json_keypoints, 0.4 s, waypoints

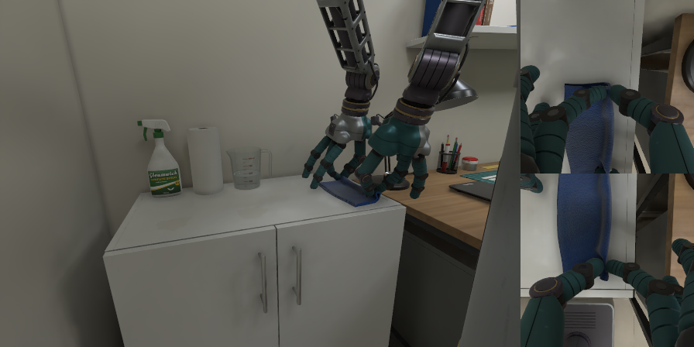R 646 -224 841, 39 2 -92, 1 -100 -2, 2, tips 0 -21 232, 37 120 234, 0 10 231, -37 120 234. L 830 -216 841, 27 -1 -96, 1 -100 1, 1, tips 0 17 231, 37 -124 232, 0 -12 233, -37 -124 232. Camera 33 289 1106, 94 -23 -27, -25 -97 -4
{"right": {"points": [599.5, -226.3, 951.9, 646.1, -213.2, 841.6, 646.3, -235.0, 841.3], "thumb": [0.0, -20.5, 232.0], "index": [36.8, 120.1, 233.8], "middle": [0.0, 9.5, 231.0], "ring": [-36.8, 119.9, 234.1]}, "left": {"points": [797.1, -214.8, 956.1, 829.9, -226.1, 840.7, 829.6, -205.0, 840.5], "thumb": [0.0, 17.4, 231.2], "index": [36.8, -123.9, 231.8], "middle": [0.0, -12.0, 232.7], "ring": [-36.8, -124.2, 232.5]}}

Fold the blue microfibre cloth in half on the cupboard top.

{"right": {"points": [600.5, -224.9, 951.1, 647.4, -213.9, 840.7, 647.3, -233.9, 840.5], "thumb": [0.0, -8.0, 226.8], "index": [36.9, 123.1, 232.8], "middle": [0.0, -0.7, 226.9], "ring": [-36.9, 123.0, 233.1]}, "left": {"points": [797.1, -215.9, 956.1, 829.8, -226.2, 840.6, 829.5, -206.2, 840.5], "thumb": [0.0, -7.3, 219.4], "index": [36.9, -124.5, 231.5], "middle": [0.0, 22.8, 213.5], "ring": [-36.9, -124.1, 232.5]}}
